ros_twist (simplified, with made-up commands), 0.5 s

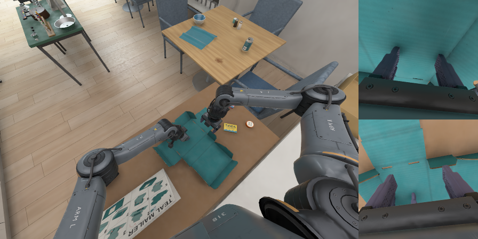R 389 -307 109, 1 1 -100, -95 -30 -1, 89. L 428 -162 19, 11 -36 -93, 96 30 0, 70. Base. Camera 215 -25 808, 38 -18 -91, -42 -91 0

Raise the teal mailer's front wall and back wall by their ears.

right_twist: {linear: {x: -0.090, y: -0.027, z: -0.112}, angular: {x: 0.00, y: 0.00, z: 0.00}}
right_gripper: {position: 0.089}
left_twist: {linear: {x: 0.000, y: 0.000, z: 0.000}, angular: {x: 0.00, y: 0.00, z: 0.00}}
left_gripper: {position: 0.070}
cmd_vel: {linear: {x: 0.000, y: 0.000}, angular: {z: 0.000}}
